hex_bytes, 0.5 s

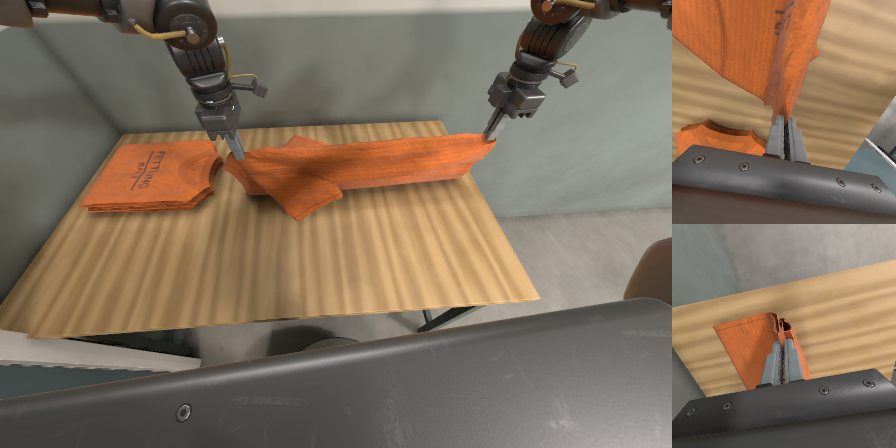R 391 358 517, 0 100 0, 11 0 -99, 4. L -229 358 443, 0 100 -1, 11 -1 -99, 4. Base. Head -8 56. Camera 567, 0 83 56, 100 0 0

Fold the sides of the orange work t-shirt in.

80E57B69D800800800FFF80958B692800800800FFF800800800800800
